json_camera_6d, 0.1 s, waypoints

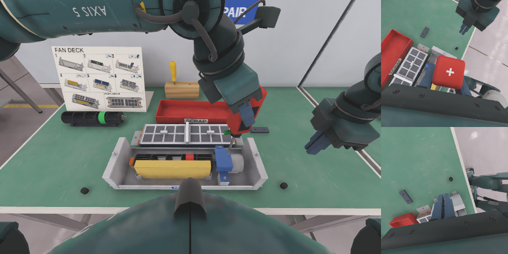R 319 55 373, 0 69 73, -17 72 -68, 3. L 108 -31 297, 50 51 71, 24 70 -67, 42. Base. Head 0 47. Camera 493, 0 -68 -73
{"right": {"position": [0.319, 0.055, 0.373], "rotation": [0.985, 0.124, -0.117, -0.170, 0.718, -0.675], "gripper": 0.003}, "left": {"position": [0.108, -0.031, 0.297], "rotation": [0.835, -0.500, -0.229, 0.237, 0.702, -0.671], "gripper": 0.042}, "base": [0.000, 0.000, 0.000], "head": [-0.002, 0.821]}

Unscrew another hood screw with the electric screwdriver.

{"right": {"position": [0.318, 0.055, 0.373], "rotation": [0.986, 0.123, -0.115, -0.169, 0.716, -0.677], "gripper": 0.007}, "left": {"position": [0.108, -0.057, 0.335], "rotation": [0.816, -0.548, -0.185, 0.312, 0.687, -0.656], "gripper": 0.032}, "base": [0.000, 0.000, 0.000], "head": [0.001, 0.820]}
